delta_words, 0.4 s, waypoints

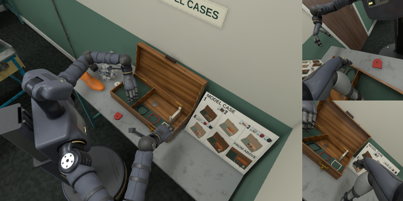R 54 914 429, 10 99 14, 59 -17 79, 96, tips 15 -12 123, 21 106 124, 4 106 125, -13 107 122, -28 104 102. L -140 973 755, 0 100 0, -23 0 97, 96, tips 15 12 123, 21 -106 124, 4 -106 125, -13 -107 122, -28 -104 102. Base. Camera 1122, 0 81 59, 100 0 0

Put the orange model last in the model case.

R left 3 up 2 away 1 tipaway 0t500500500i500500500r500500500 L left 4 up 1 away 1 tipaway 0 B504500531
